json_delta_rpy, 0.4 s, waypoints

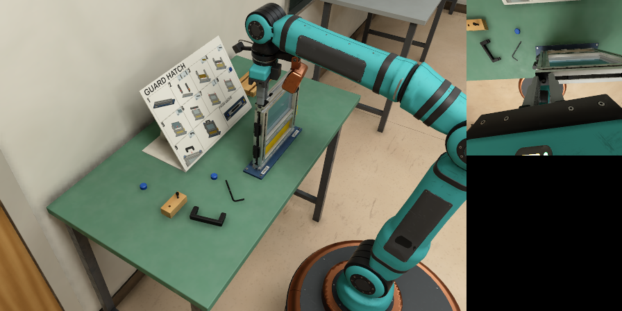R 506 -29 284, 0 0 -100, 21 -98 0, 18. Camera 17 824 977, 41 -60 -68, -82 -57 0

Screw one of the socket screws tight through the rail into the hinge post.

{"arm": {"position": {"x": -1.1, "y": 0.4, "z": 3.5}, "rotation": {"roll": 0.1, "pitch": 0.1, "yaw": 51.5}}}
